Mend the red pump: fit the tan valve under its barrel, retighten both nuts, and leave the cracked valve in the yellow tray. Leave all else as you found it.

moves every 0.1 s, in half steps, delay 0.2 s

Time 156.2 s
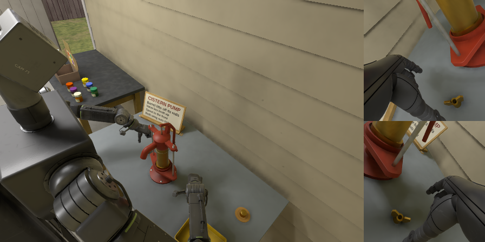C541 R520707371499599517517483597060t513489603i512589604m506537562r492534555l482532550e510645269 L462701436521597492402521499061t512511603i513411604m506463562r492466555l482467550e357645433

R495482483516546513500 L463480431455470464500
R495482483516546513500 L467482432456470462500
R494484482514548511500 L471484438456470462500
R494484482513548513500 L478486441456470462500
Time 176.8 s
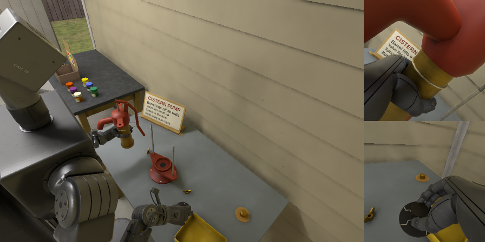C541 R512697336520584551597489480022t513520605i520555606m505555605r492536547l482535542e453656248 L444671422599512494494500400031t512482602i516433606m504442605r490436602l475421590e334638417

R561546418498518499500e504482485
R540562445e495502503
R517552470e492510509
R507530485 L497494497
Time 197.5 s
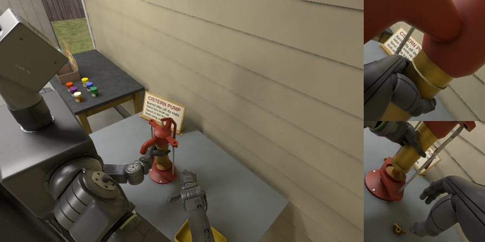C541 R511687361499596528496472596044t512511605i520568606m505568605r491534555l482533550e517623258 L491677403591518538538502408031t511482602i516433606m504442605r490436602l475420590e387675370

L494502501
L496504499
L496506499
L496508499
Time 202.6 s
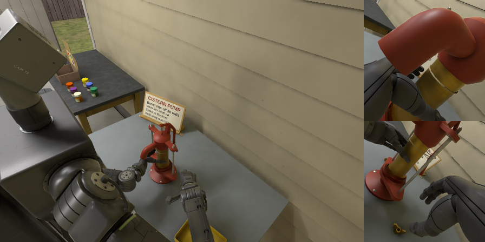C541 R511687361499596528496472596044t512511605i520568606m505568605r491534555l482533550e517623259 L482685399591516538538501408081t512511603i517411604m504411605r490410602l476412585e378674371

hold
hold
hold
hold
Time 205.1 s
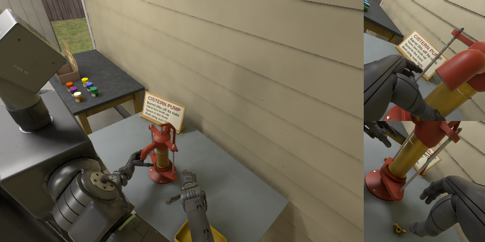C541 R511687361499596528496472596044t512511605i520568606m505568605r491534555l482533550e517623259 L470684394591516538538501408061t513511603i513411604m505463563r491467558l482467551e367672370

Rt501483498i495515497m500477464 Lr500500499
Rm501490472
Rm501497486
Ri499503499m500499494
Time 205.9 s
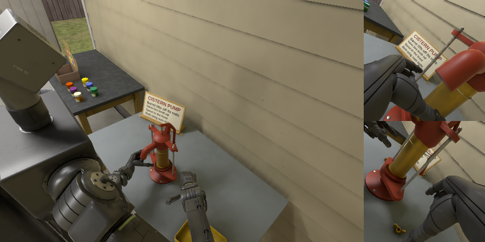C541 R511687361499596528496472596060t513490603i513588604m505537563r491534555l482533550e517623259 L470684394591516538538501408061t513511603i513411604m505463562r492466556l482467550e367672370

Rt500510501i500495501 L479502504506508505500t500489502i499505502
Rt500515501i500489501 L461504510512518510500t500484502i499511502e447484524
Rt500515501i500489501 L454508519520530516500t500484501i500511501e426476541
Rt500512500i500488500 L457510527526540521500t500489500i500511500e423470564
Rt500513500i500488500 L462512531531546525500t500491500i500510500
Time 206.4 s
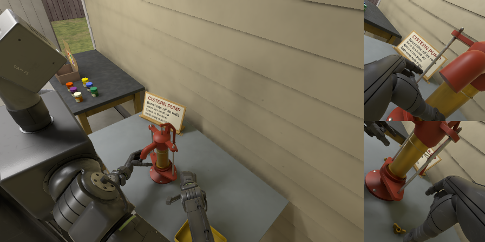C541 R511687361499596528496472596046t513500605i513581605m505537563r491534555l482533550e517623259 L467685395593518533533506406046t513500605i512418606m505463562r492466556l482467550e360670373

Rt500513500i500488500 L468512533533548526500t500488500i500512500
Rt500511500i500488500 L468512533533550526500t500491500i500512500
Rt500503500i500496500 L470512535531550528500t500491500i500511500
Rt501517496i502481496m500500498r500500498l500500499 L471514536531548528500t500496499i500505499
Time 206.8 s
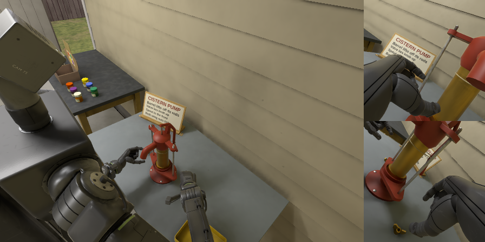C541 R510687361499596528496472596024t513515605i513566605m505537563r491534555l482533550e517623259 L461687399595527512505525403027t513487605i513432606m505463562r492466556l482467550e349664389

Rt499500500i500497500m500500499r500499500l501500500 L472514534531548528500t501480495i502520495m500500498r500500498l501500498
R500506503498500499500t500508498i500491498 L475514537533548526500t500499500i500502500m500500501r500500499l501500500
R503516505497500500500t501519493i502482493m500500498r500500499l500500498 L480514538533550526500t501490498i501511498m500500499l500500499
R507526508494502501500t500497501i499503501m500500501r500500501l500500501 L484516539533550526500t500508502i499493502m500500501r500500501l500500501
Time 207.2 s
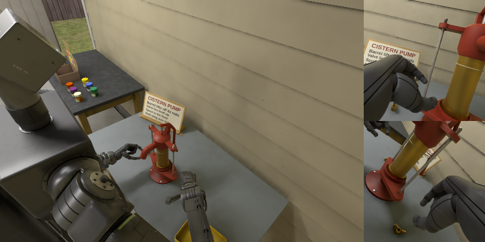C541 R510687361499596528496472596007t513525603i514553604m505537561r491534554l482533549e517623259 L457690404591540494477539411013t513479604i513442604m505463562r492466555l482467550e344657402

R508532509494502501500l500500501 L486518540531550528500i499495501
R511538509493502499500r500500501 L490518541533548529500
R512538510493502499500 L492518542535546530500
R512538510493502499500 L499520543536544532500e520454565
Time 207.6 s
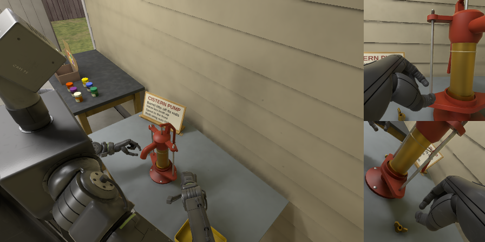C541 R512690362499597525496475597005t513527603i513553604m505537562r492534555l482533550e518625261 L454693410580556478447548430010t513477604i513445605m505463562r492466555l482467550e342647418

R511538512493502499500 L502522545536542532500e526462557
R511540512493502499500 L508524548538542533500e531472548
R511538512493502499500 L511524547539542531500e540470553
R511536509493502499500 L513524544536542529500e557460567
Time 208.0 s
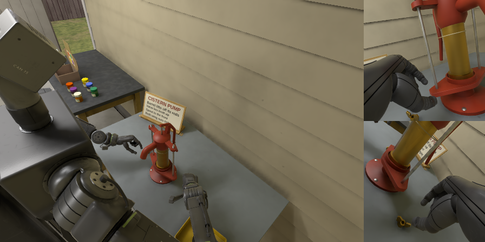C541 R514697364499598521497479598014t513520605i513558605m505537562r492534555l482533550e518628265 L453697417561574473423548458015t513480605i513442605m505463562r492466556l482467550e345639429

R511534509494502498500 L516524544533540526500e575446579
R511534509494502498500 L516524544531536528500e588434582
R509534508494502498500 L515524545531534528500e595428577
R508530506494502501500 L513524547533534529500e604426569
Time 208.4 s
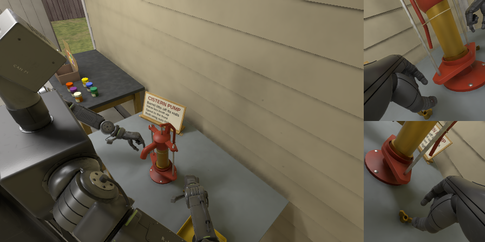C541 R516704366499599517498483598015t513520605i513558605m505537562r492534555l482533550e519632269 L455702424541588478409539488015t513480605i513442605m505463562r492466556l482467550e354633439

L514528550535538530500e616422560
L512524548534536528500e616426547
R500500500 L507516539525526520500e584448530
Le547468515
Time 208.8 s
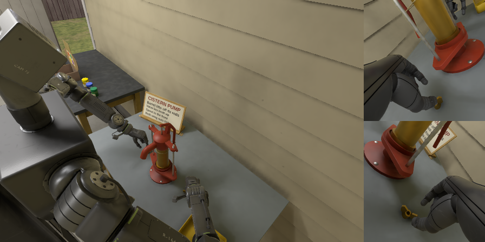C541 R517709367499599514499486599015t513520605i513558605m505537562r492534555l482533550e519634273 L458708432521597489404522516015t513480605i513442605m505463562r492466556l482467550e375619453

hold
hold
hold
R498500499
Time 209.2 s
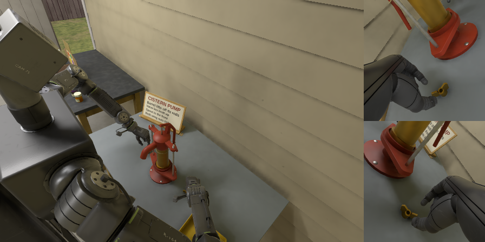C541 R518709368499599514499486599015t513520605i513558605m505537562r492534555l482533550e519634273 L458709437514599496404514525015t513480605i513442605m505463562r492466556l482467550e380615455

hold
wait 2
R501500498
hold
hold
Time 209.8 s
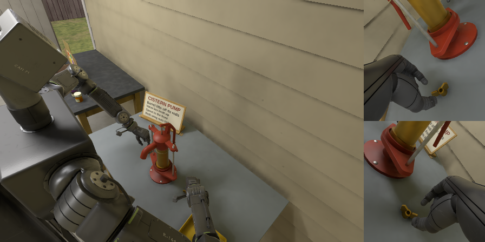C541 R518709368499599514499486599015t513520605i513558605m505537562r492534555l482533550e519634273 L458709437514599496404514525015t513480605i513442605m505463562r492466556l482467550e380615455

hold
R508514512t500502500i500499500 L516514503t500497500i500501500
R515528523t500505499i500496499 L532528505t500496499i500503499
R517538524t500512497i501490497m500500498r500500498l500500498 L532538505t500488497i501511497m500500499r500500499l500500499
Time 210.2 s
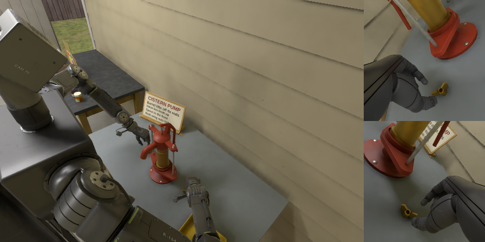C541 R518709368499599514499486599015t513520605i513558605m505537562r492534555l482533550e519634273 L458709437514599496404514525015t513480605i513442605m505463562r492466556l482467550e380615455

R510540516t500503499i500497499m500499500r500501500l500500499 L520540504t500497500i500502500m499500500r500499500l501500500
R503538505t501507498i501493498m500500499r500500499l500500499 L507538501t500491498i501508498m500500499r500500499l500500499
R498536499t501510497i501490497m500500497r500500498l501500498 L501534498t500505502i500496502m500500501r500500501l500500501
R497524497t501512496i502488496m500500497 L498524499
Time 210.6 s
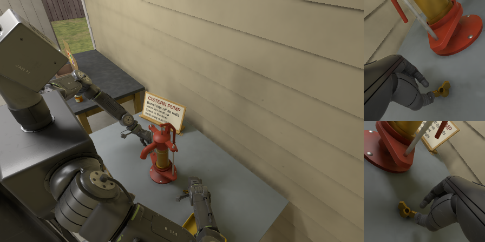C541 R521717371499599514499486599004t513528603i513552604m505536562r492534555l482533549e520637279 L463717438513599496404514526004t513472604i513447604m505464562r492466555l482467550e383623453

Rt499492502i499507502m500500502r500500501l500500501
R498506499t499488503i498511503m500500502 Lt500503500
Rt499486504i498512504
Rt500494502i499505502m500500501r500500501
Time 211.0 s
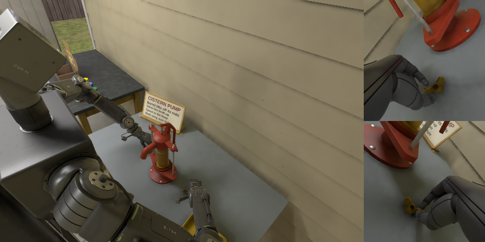C541 R520720371499599514499486599004t513527603i513552604m505536561r492534554l482533549e519639280 L463720438513599496404514525010t513477605i513445606m505464563r492466556l482467551e383627451

Rt500499500i500501500
Rt500502499i500498499
hold
R498496499t500501500 L501498496
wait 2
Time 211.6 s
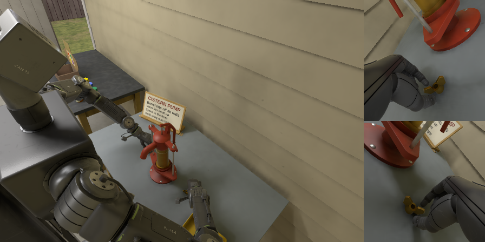C541 R520720371499599514499486599011t512523604i512556605m505536562r492534555l482533550e519639280 L463720438514599496404514525010t513477604i513445606m505463563r492466556l482467551e383627451

hold
hold
Rt500505500i500496500 Lt500495500i500506500
hold
Rt500505500i500495500 Li500506500
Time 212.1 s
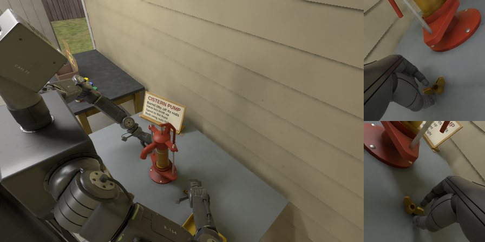C541 R520720371499599514499486599010t512523605i512556605m505536562r492534555l482533550e519639280 L463720437514599496404514525010t513477604i513445606m505463563r492466556l482467551e383627451

Rt500505500i501495500 Lt500496500i501506500
Rt500505500i501495500 Lt500496500i501506500
Rt500505500i501495500 Lt500496500i501506499
Rt500505500i500495500 Lt499496500i500505499
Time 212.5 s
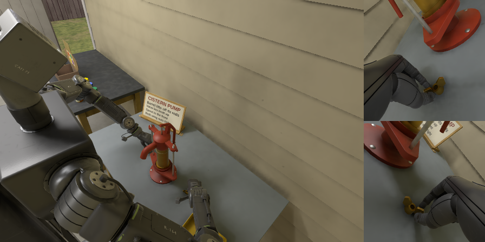C541 R521720371499599514499486599000t513530605i513549605m505536562r492534555l482533550e519639280 L463720437514599496404514525000t513471604i514453606m505464563r492466556l482467551e383627451

Rt500505500i500495500 Lt500498500i500502499
Rt500502499i500498499 Lt500495498i500506498m500500499r500500499l500500499
Rt501506497i501493497m500500499r500500499l501500499 Lt501491497i502510496m500500497r500500497l501500498
Rt501509496i502491496m500500497r500500497l501500498
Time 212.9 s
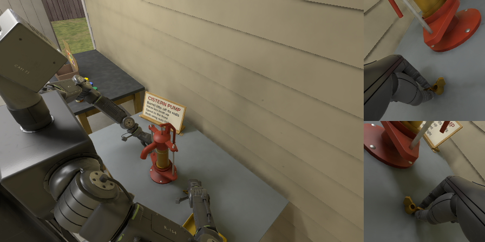C541 R521719371499599514499486599000t512533605i513547606m505536562r492534555l482533550e519639280 L463720437514599496404514525000t513469605i514455606m505463563r492466556l482467551e383627451

Lm500500497l501500498
Rt501509497m500500497l501500498 Lm500500497r500500498l501500498
Rm500500497r500500498l500500498 Lr500500498
Rr500500498 Lt501491497m500500497r500500498l500500498
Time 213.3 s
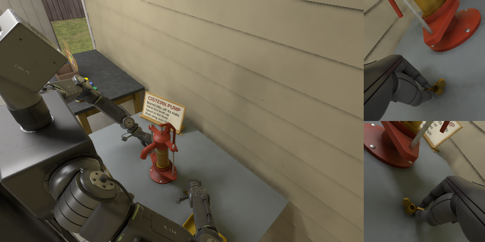C541 R521720371499599514499486599000t512533604i514546605m505536559r492534553l483533548e519639280 L463720437514599496404514525000t513469604i514457605m505463559r492466553l483467548e383627451

Rm500500497r500500498l500500498
Lm500500497r500500498l500500498
Rm500500497r500500498l500501498
R498494499 L498494499
R498474499 L500474497m500499498r500499498l500499498
R498448499500496500500m500501498r500501498l500501499 L501448498500502500500
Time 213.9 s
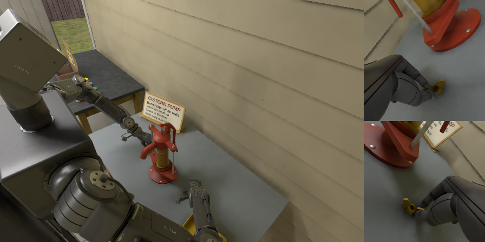C541 R520720371499599514499486599000t512533604i514546605m505537555r492533550l482533545e519639280 L463720437514599496404514525000t513469604i514456605m505463555r492467550l482467545e383627451

R497416500500492500500e524448486 L501414498500506500500
R496392499500486500500e531430484 L500390497500508500500
R492374501500484500500e531422481 L498374493500508500500t502491497r500499499l500499499
R486368501500482500500e525424482 L498368490500508500500
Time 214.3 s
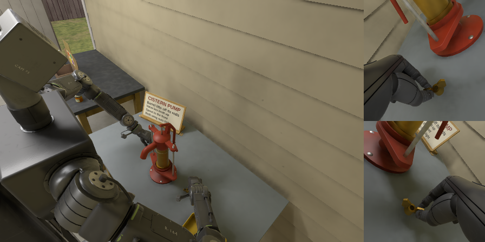C541 R521710371499599514497486599000t512533604i514546605m505538553r492534548l482535544e522632277 L463711437514599496405514527000t513469604i514456605m505462553r492466548l482466543e384615455

R482366503500482500500t502509497r500501499l500501499 L500364487500508500500
R481364505500482500500 L501364486499510502500e484396497
R479364506500482500500 L503364484499510502500r499499499e465416492
R479364506500482500500 L500364484500510503500e445444489
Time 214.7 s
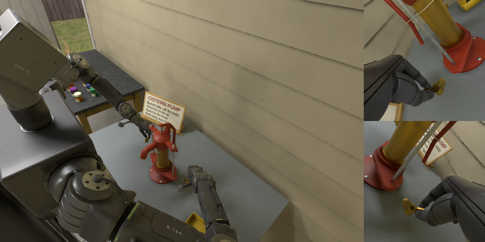C541 R519692372499599514488486598000t512533604i514546605m505538553r492535548l482535543e525622274 L463692436514599496406515531000t513468604i514456605m505462553r492465548l482465543e384599457

R479366506500480500500 L501364486502510501500e433472487
R479368506499480502500 L501366486502510501500e430498487
R478372508500480503500 L503372484500508500500e445512489
R477380510500482503500 L505380481500508500500e458512492
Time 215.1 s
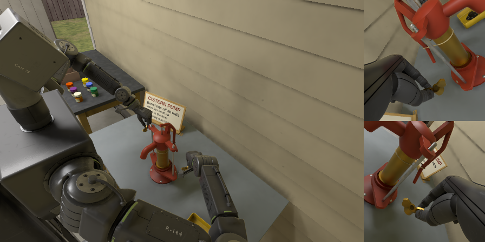C541 R516666373497599514477486596000t513533604i514546605m505538553r492535547l482536543e527611272 L464666434513599495408514537000t513468604i514456605m505462553r491464547l482465543e373588454

R473402517500486500500 L512404476e485500496
R469430526500490500500 L519430467500506500500
R463460537 L528460459
R459482544 L536480452
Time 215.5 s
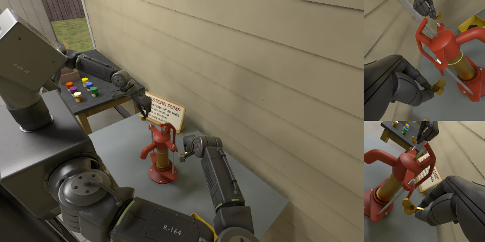C541 R512649375496599513468486594000t513533604i514546605m505538553r492535547l482536543e528607274 L465649431513599495409514540000t513468604i514456605m505462553r491464547l482465543e368589453

R455496549 L540496447
R457502547 L540504447e559492509
R468504533 L529504461498500499500
hold
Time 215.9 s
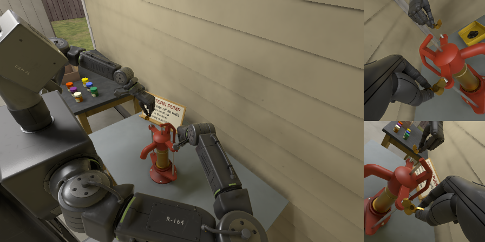C541 R505644383495599513466486593000t513533604i514546605m505538553r492535547l482536543e531606285 L472644423512599495410513542000t513468604i514456605m505462553r491464547l482465543e378584455

hold
hold
hold
hold
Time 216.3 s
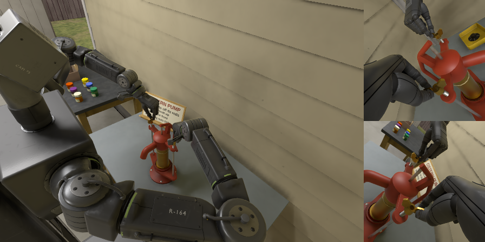C541 R502645386495599513466486593000t513533604i514546605m505538553r492535547l482536543e532606287 L475645420513599494410514542000t513468604i514456605m505462553r491464547l482465543e380585455

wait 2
R498500499 L498500499
hold
Lt503491497i501508498
hold
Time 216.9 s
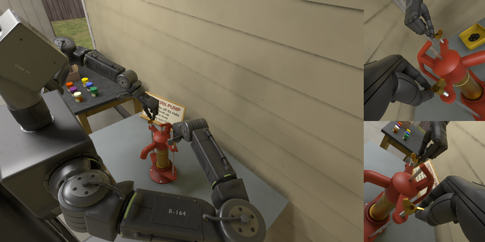C541 R503645386495599513466486593000t513533604i514546605m505538553r492535547l482536543e532607287 L474645420513599494410514542000t513468604i514456605m505462553r491464547l482465543e380585455

hold
hold
R501502498 L497502497
R501506498 L497506497
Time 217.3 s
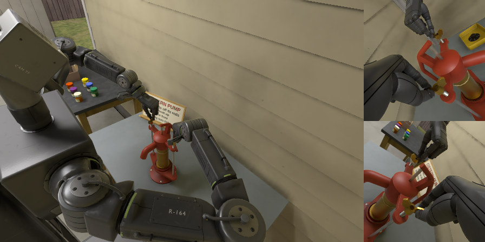C541 R503645386495599513466486593000t513533604i514546605m505538553r492535547l482536543e532607287 L475645420513599494410514542000t514468604i515456606m505462553r491464547l482465543e380585455

R501508498 L497508497
R498506499 L500508497
R497506500t503509497r499501500 L500506497
R497506500 L500504497
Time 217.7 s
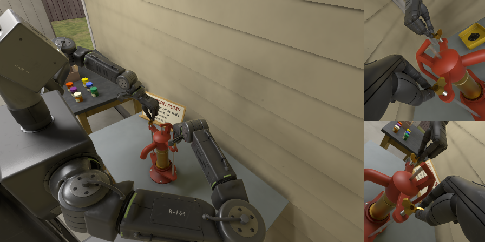C541 R503646386495599513466486593000t513533604i514546605m505538553r492535547l482536543e532607287 L474646420513599494410514542000t514468604i515456606m505462553r491464547l482465543e381585455

R500504497 L497504497
R499504494 L496504499
L496504499
R497504497 L497504497
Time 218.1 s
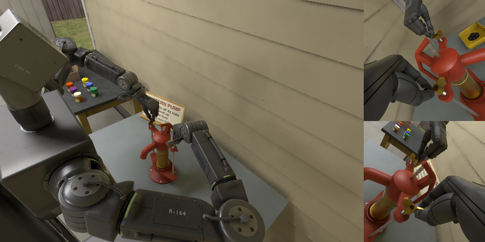C541 R503647387495599513466486593000t514533604i514546605m505538553r491536547l481536543e531607287 L474647420513599494410514542000t514468604i515456606m505462553r491464547l482465543e381586455

R497504500 L500504497
R497506500 L500506497
R498508499 L500508497t501491497
R497508497 L498508496
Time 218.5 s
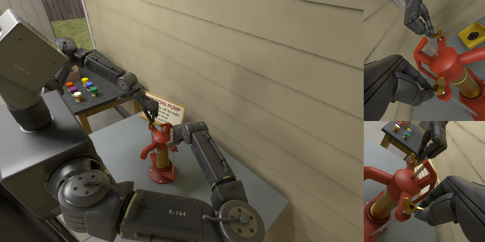C541 R503648386495599513466486593000t514533604i514546605m505538553r491536547l481536543e531608287 L474648420513599494410514542000t514468604i515456606m505462553r491464547l482465543e381586455

R497506497
L497502497
hold
hold
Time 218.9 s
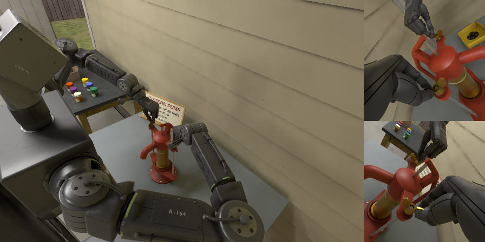C541 R503649386495599513466486593000t514533604i514546605m505538553r491536547l481536543e531609287 L474649420513599494410514542000t514468604i515456606m505462553r491464547l482465543e381587455

hold
hold
hold
R497498497 L498498496
hold
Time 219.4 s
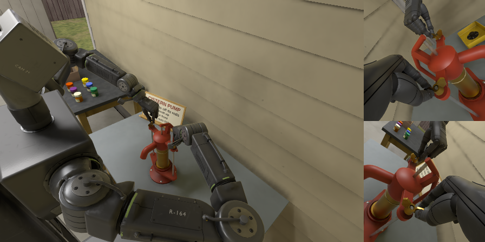C541 R503649386495599513466486593000t514533604i514546605m505538553r491536547l481536543e531609287 L474650420513599494410514542000t514468604i514456606m505462553r491464547l482465543e381587455

hold
hold
Rt501504499i500496499 Lt500496499i500504499
Rt501500500i500499500 Lt501500500i500499500
